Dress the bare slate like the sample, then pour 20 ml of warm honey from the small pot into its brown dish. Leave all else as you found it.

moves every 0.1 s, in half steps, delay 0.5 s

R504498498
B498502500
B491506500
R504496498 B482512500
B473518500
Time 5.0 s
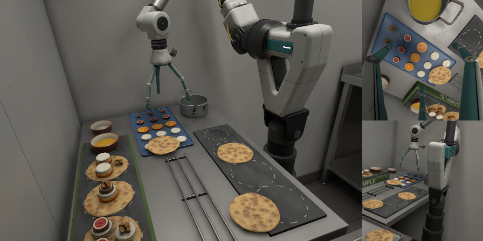C526 R478590482500600500537500407175t500404700i583548700m417548700e523460535

B465524500
B458529500
B453533500
B448535500
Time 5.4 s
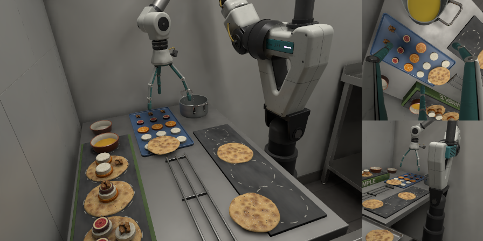C526 R479590482501600500537500407175t500404700i583548700m417548700e525460534

B445537500
B444538500
B444538500
B445536500
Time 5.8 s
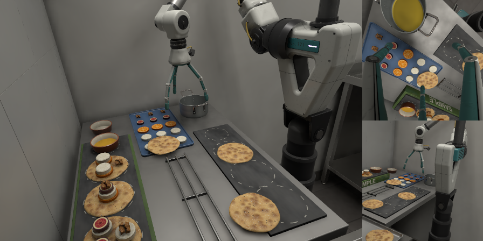C526 R499590478501600500537500407175t500404700i583548700m417548700e542460530

B448535500
B452532500
B457529500
B464524500
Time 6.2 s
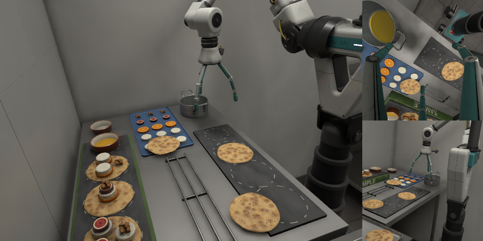C526 R527590471500600500537500407175t500404700i583548700m417548700e569460524

B473519500
B481513500
B490507500
hold
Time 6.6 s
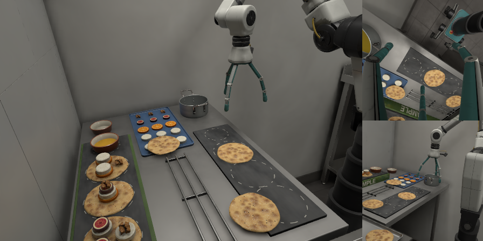C526 R553590466500600500537500407175t500404700i583548700m417548700e595460519

hold
hold
hold
hold
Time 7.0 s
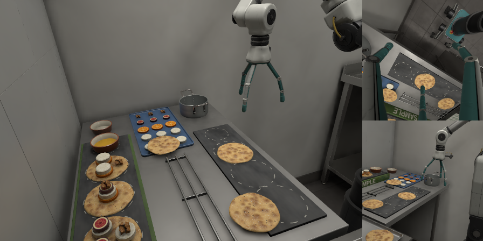C526 R566590463500600500537500407175t500404700i583548700m417548700e610461516

hold
hold
hold
hold
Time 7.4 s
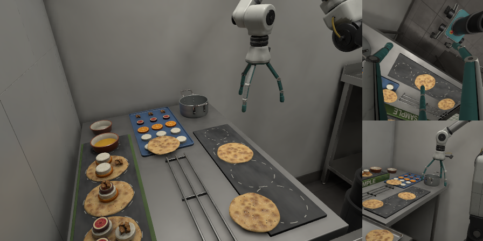C526 R565590464501600500537500407175t500404700i583548700m417548700e611461516

hold
R504494498
R504486498e502488502
R504472500e504472498
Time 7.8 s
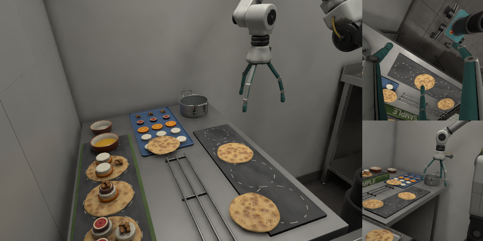C526 R565590463500600500537500407175t500404700i583548700m417548700e611460515

R502456500e503454494
R502442500e506446497
R502432498e508442501
R504432498e507444505
R504436500e503446506
R504440500e501448506
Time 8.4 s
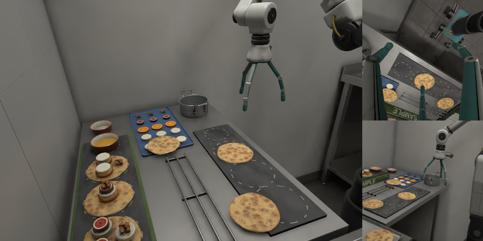C526 R566588463500600500537500407175t500404700i583548700m417548700e612458515

R502444498e497450506
R502444498e497450506
R502444498e497450506
R502444498e499448506
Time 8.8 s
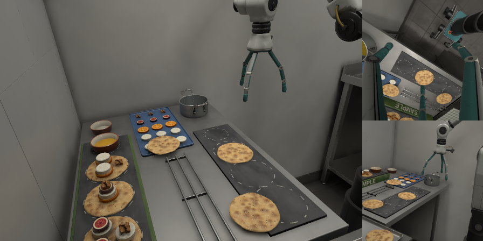C526 R566578463500600500537500407175t500404700i583548700m417548700e613449514

R502444498e499448506
R502444498e497450506
R502444498e497450506
R504444498e499450506
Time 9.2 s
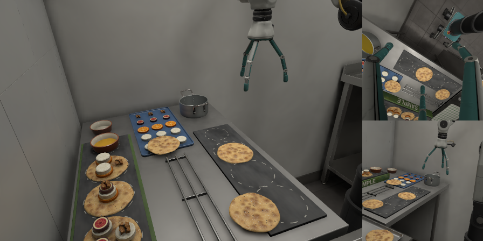C526 R566569463500600500537500407175t500404700i583548700m417548700e613440514

R504444500e499450506
R504446500e497450506
R504454500e490452503
R504468498e490466503
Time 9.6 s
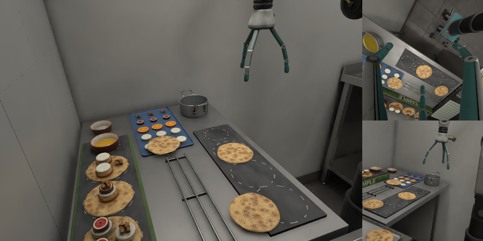C526 R565561463500600500537500407175t500404700i583548700m417548700e613431514

hold
hold
hold
hold
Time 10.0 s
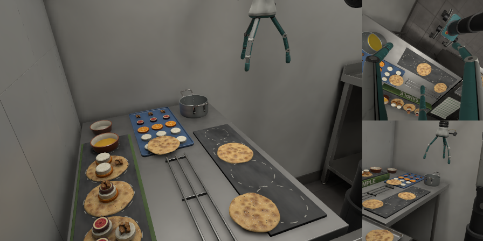C526 R565552463500600500537500407175t500404700i583548700m417548700e613422514

hold
R502496500
R504498504500498500500
R505498510498496498500
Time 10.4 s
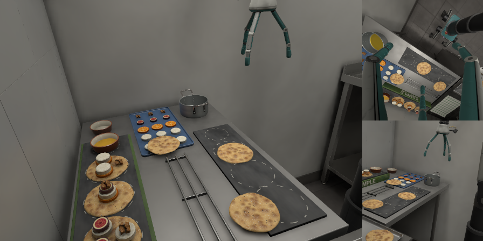C526 R566549463501600500537500407175t500404700i583548700m417548700e612418513

R508500515498494496500
R510500521497492494500e501528548
R512502525495492492500e502534558
R515504527495490492500e502542566
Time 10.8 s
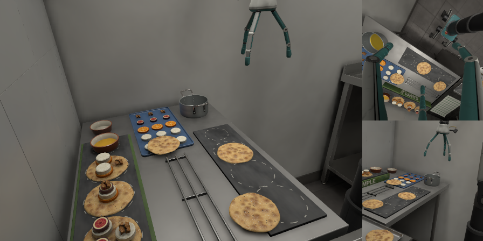C526 R565548463500600500537500407175t500404700i583548700m417548700e612418513

R517506531493486491500e505548572
R521510534493484489500e505558576
R524514536491482487500e506566580
R528518538491478487500e506576584
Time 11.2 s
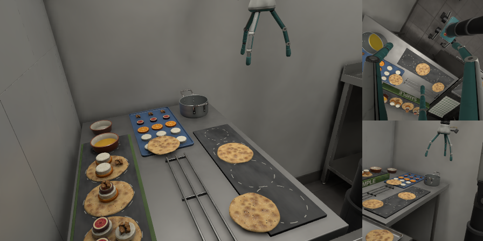C526 R566549466503600499540498409175t500404700i583548700m417548700e612419517

R530524535489476485500e506586586
R533530535489472485500e504598586
R537536531486470483500e504608584
R543540526484466481500e502618580
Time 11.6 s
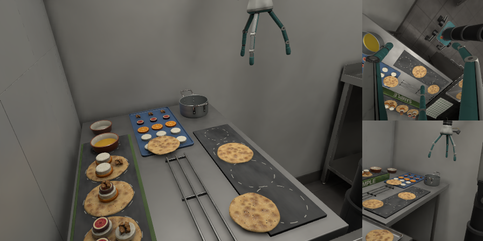C526 R569550470507600496546493411175t500404700i583548700m417548700e613426527

R546546520482464480500e499628574
R548550514480460480500e496638567
R551554507478456480500e496646559
R552558499476452480500e492654547
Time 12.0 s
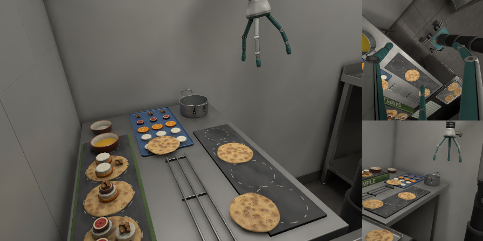C526 R574554477518598490557482420175t500404700i583548700m417548700e614439540

R553560489476450480500e490660537
R544562480472448485500e486662521
R517564466471448495500e480660506
R481568452469448507500e471656489
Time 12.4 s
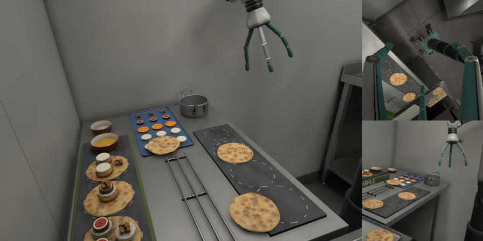C526 R582562480531594485569467436175t500404700i583548700m417548700e614458552

R454572436467448515500e461648474
R434568420466446521500e449640455
R429564404468444525500e440632437
R427556392470442527500e430616422
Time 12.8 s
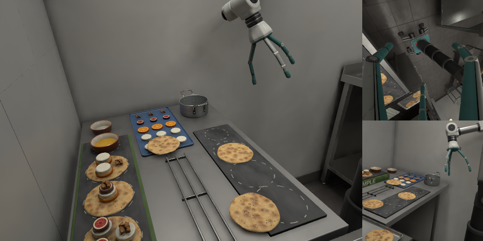C526 R590571479544588482579452462175t500404700i583548700m417548700e612483559

R430548380475440529500e423600411
R431536372479440528500e418584399
R435526366481438530500e415568388
R439516363485438530500e416552383
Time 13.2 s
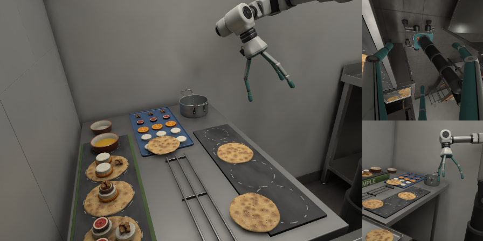C526 R583583469544587478589454496175t500404700i583548700m417548700e606509556

R443506363487438529500e418534379
R447496364491440531500e422520377
R451486368495440531500e426506379
R458478373497442530500e432494380
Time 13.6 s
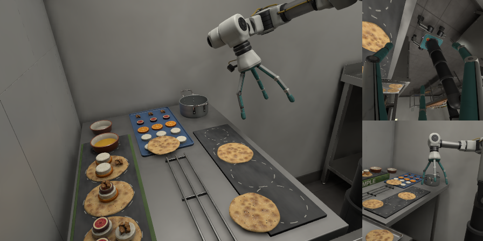C526 R572590453539590479590467528175t500404700i583548700m417548700e594528541

R462472381499446530500
R465470389501450530500
R470468398503454528500
R475466408504458526500
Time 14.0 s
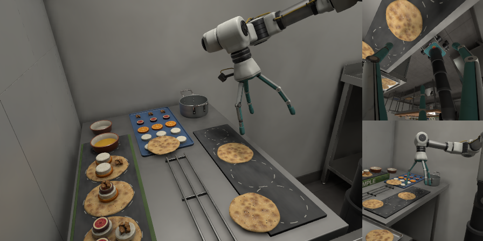C526 R560593429530594485576486563175t500404700i583548700m417548700e580535521

R478466420506462524500
R481466429506466522500
R486468439506472520500
R489472451504478516500
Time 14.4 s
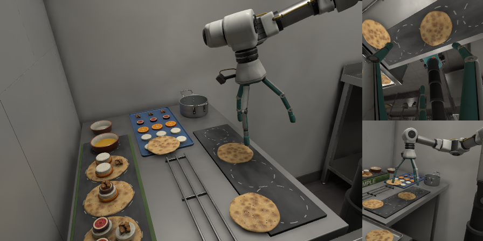C526 R553589410519598492555497583175t500404700i583548700m417548700e570534501

R492478463503482512500
R495484472503488508500
R498488482503492506500
hold
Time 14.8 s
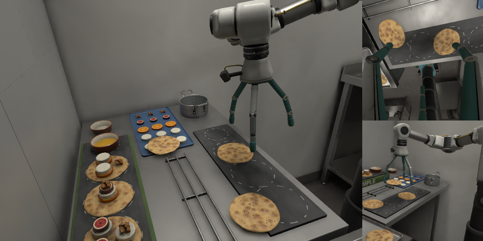C526 R548584398507600497537500593175t500404700i583548700m417548700e564530486

hold
hold
hold
hold
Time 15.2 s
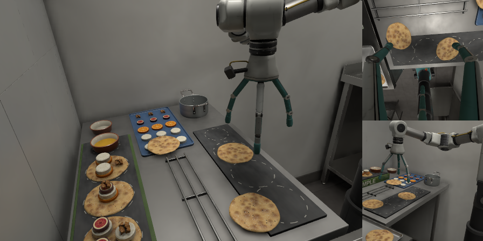C526 R546581392501600500527500596175t500404700i583548700m417548700e562526478

hold
R506496497
hold
R506496497
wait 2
R498512480t500504500i497498500m503498500
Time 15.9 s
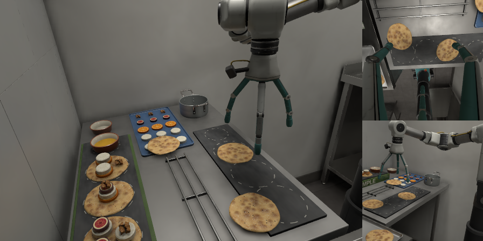C526 R546581391500600500526500597175t500404700i583548700m417548700e562525477

R492530459t500509500i492495500m508495500
R485550431500502500500t500512500i490494500m510494500
R481566411t500511500i490495500m510495500
R478576400t500511500i490495500m510495500
R478580398498504502500t500504501i494497501m506497501
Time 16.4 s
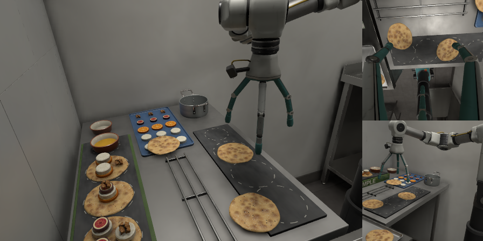C526 R547581391500600500526500596175t500404700i583548700m417548700e562525477

R479584402t500517501i478487502m522487502
R482588413498504502500t500503499i498499499m502499499
R485588431t500511500i487492500m513492500
R489582451t500495499i509505498m491505498
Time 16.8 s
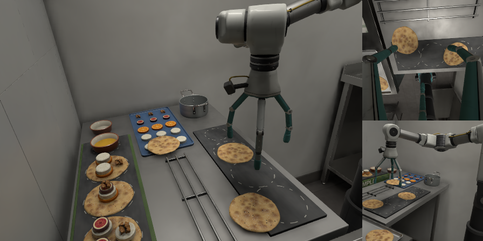C526 R544589381501600501527499596150t500419700i571541700m429541700e562527468

R495568470t500495500i507504499m493504499
R498554484
R501534492
hold
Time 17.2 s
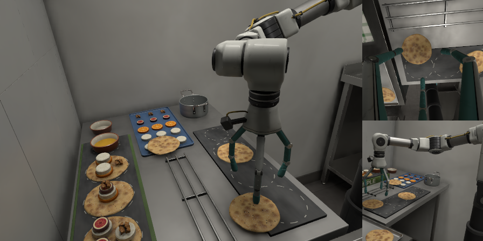C526 R541601367501600500529499596118t500432701i555532701m445532701e566530452

hold
hold
hold
hold
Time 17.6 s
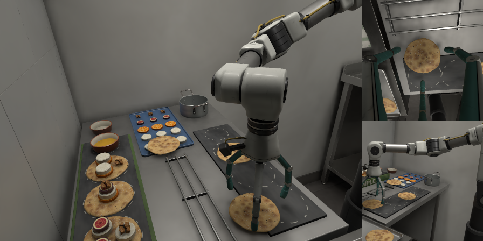C526 R539614360501600500529500596136t500425700i564537700m436537700e569533444

R496506498505494487500
R490516497508488475500
R489526495508488475500
R498530496504492482500
R504522500
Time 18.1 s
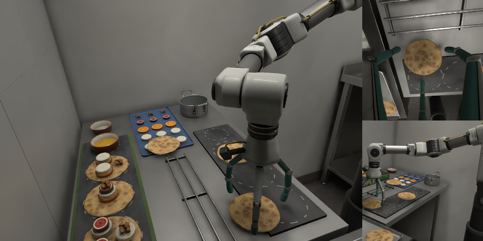C526 R539616360500600500529500596137t500425700i565537699m435537699e570534444

hold
R502502502500498500500
hold
hold
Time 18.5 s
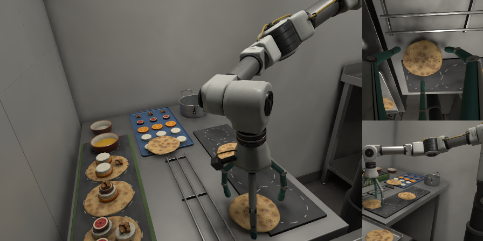C526 R538619360511599504524494597137t500425700i565537699m435537699e572532436

hold
Rt500504500i495497500m505497500
R504498500t500510500i490494500m510494500
Rt500511500i490493500m511494500
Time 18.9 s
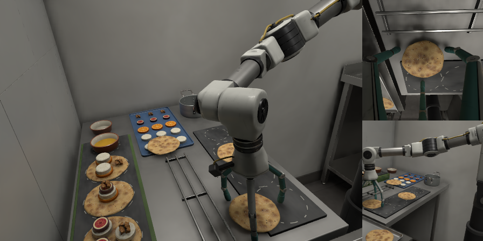C526 R538621360513599504522493597137t500425700i564538699m435537699e573532433

Rt500510500i496497500m504497500
Rt500504499m500500501
Rt500501500i495498501m504498501
Rt500502500i492495500m509495500
hold
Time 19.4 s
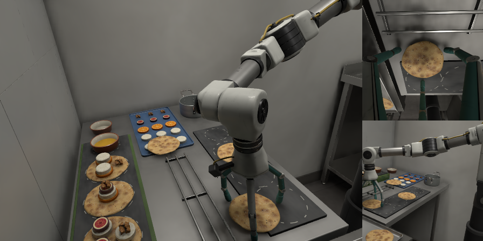C526 R538621360513599504522493597126t500429700i560535699m440535699e573532433

R506490501t500504500
R514478503m503498500
R531468509499502506500
R558466519497504512500
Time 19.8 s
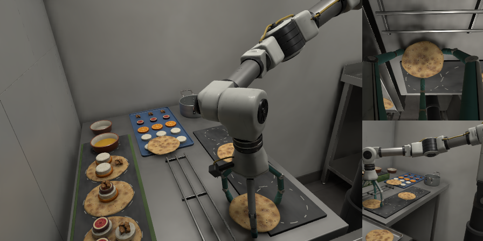C526 R538621360513599504522493597117t500436699i556533699m443533700e573532433

R581472526496504516500i495496501
R595480531496504518500
R591492529496504516500
R574508521497502512500
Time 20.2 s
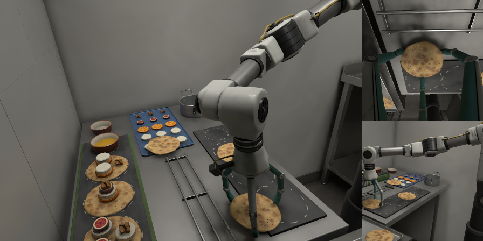C526 R539620360514599504522493597112t500436699i554531699m447530699e573532434

R551520513e509530531
R529526505
R514522503i496495500
R506512499
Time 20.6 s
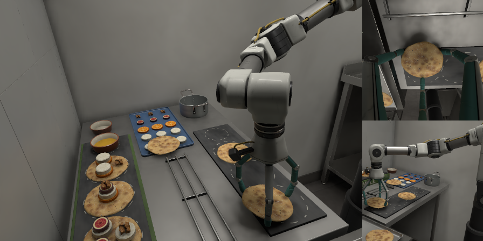C526 R548615363505600502525497597112t500437699i554531700m447530699e569536448

hold
R504506500500500500500
hold
hold
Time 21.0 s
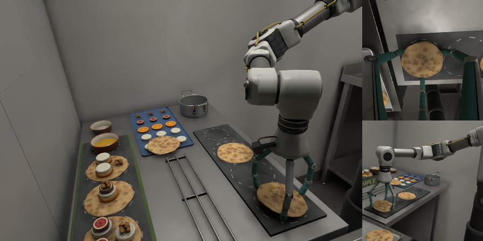C526 R557617366500600500526500597112t500437699i554531700m447530699e570541454

R502498500500500500500
hold
hold
hold
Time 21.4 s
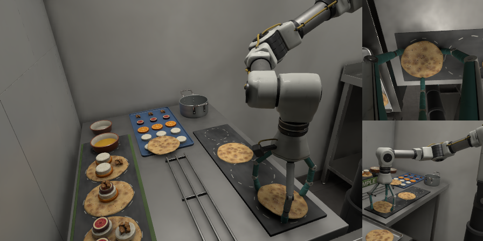C526 R557619366501600500526499597112t500436699i555530700m448530699e570541454

R502498500500500500500
hold
hold
R504498498
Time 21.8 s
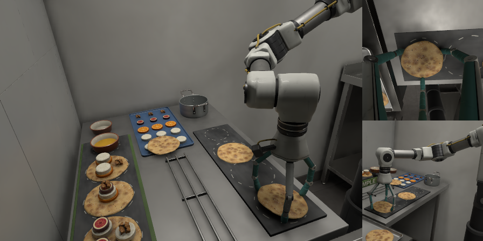C526 R557619367502600500526499597112t500436699i555530700m448530699e570541454

Ri496498500m501499500
Rt500501500i499499500
Rt500499500i501500500m499500500
Rt500498500i502500500m499501500
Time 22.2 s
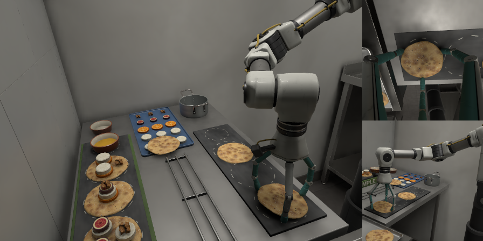C526 R557619367502600500526499597112t500436699i555530700m447530699e570541454

Rt500498500i502501500m498501500
Rt500497500i502501500m497502500
Rt500495500i504503500m492504500
Rt500490500i508506500m486508500
Rt500493500
R502498500i504504500m496503500
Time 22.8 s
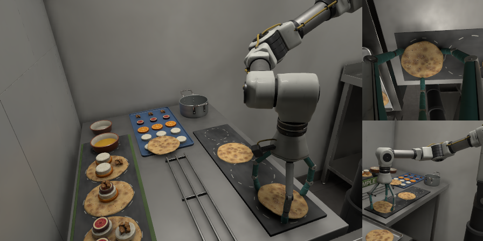C526 R558619366502600500526499597114t500435699i556530700m447530699e570541454

hold
R502500500500500502500
R502502500498500504500
R504500498
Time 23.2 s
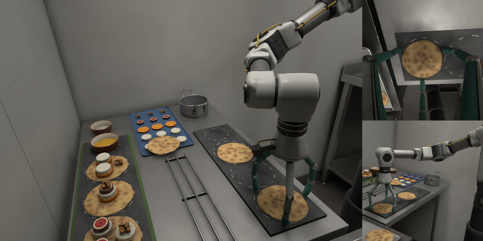C526 R558619366502600500526499597133t500426699i563535700m436537699e570541454

R504492500
R502482500
R500472504
R493468531
R484468562
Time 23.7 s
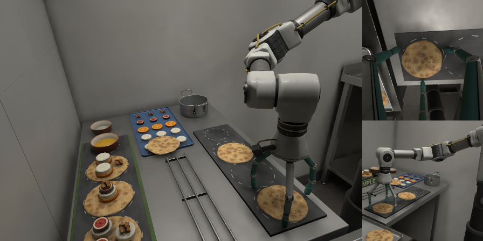C526 R557619366501600500526500597137t500425699i565537700m434538699e570541454

R473474595500502500500
R469484614
R466492624502502500500
R466498628502502500500
